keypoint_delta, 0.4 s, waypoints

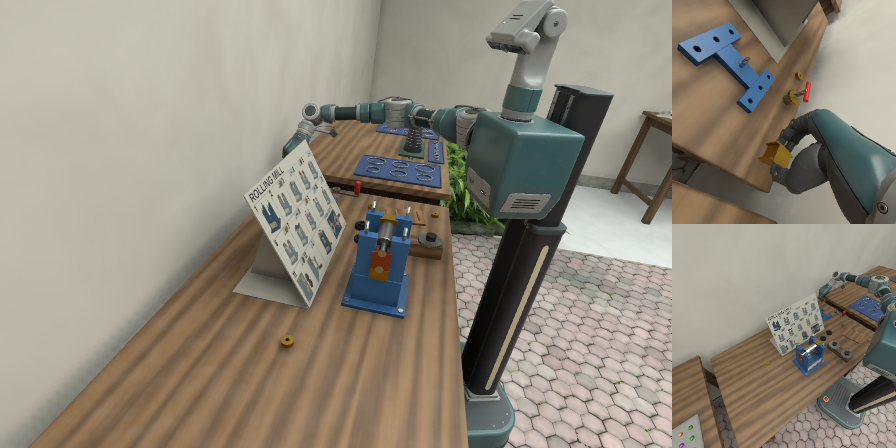R -122 537 1343, -24 96 13, -27 6 -96, 24, tips 15 28 124, 23 67 125, 6 67 125, -10 41 57, -21 41 52. Base. Camera 1362, 4 49 87, 100 -8 0

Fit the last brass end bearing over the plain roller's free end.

R501500499496502486504500515t501518495i499490497m500490496r499501499l500501499 B500500500
